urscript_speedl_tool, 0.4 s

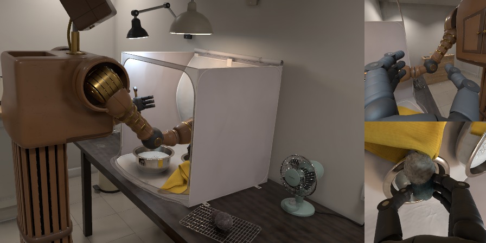R 118 684 1745, -17 87 46, -86 -35 36, 39, tips 0 -33 145, 23 20 147, 0 24 147, -23 23 147. L -183 399 1685, 34 -26 -91, -91 16 -38, 86, tips 0 52 145, 23 -51 147, 0 -51 147, -23 -51 147. Camera 816, 2 28 96, 100 -6 0

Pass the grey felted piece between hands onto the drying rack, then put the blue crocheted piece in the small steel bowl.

speedl(in_tool([0.004, -0.006, 0.073, 0.00, 0.00, 0.00]), a=5) # right
rq_move(214) # right
set_thumb([0.000, 0.000, 0.000]) # right
set_index([0.000, 0.000, 0.000]) # right
set_middle([0.000, 0.000, 0.000]) # right
set_ring([0.000, 0.000, 0.000]) # right
speedl(in_tool([0.000, 0.000, 0.000, 0.00, 0.00, 0.00]), a=5) # left
rq_move(80) # left
set_thumb([0.000, 0.000, 0.000]) # left
set_index([0.000, 0.000, 0.000]) # left
set_middle([0.000, 0.000, 0.000]) # left
set_ring([0.000, 0.000, 0.000]) # left
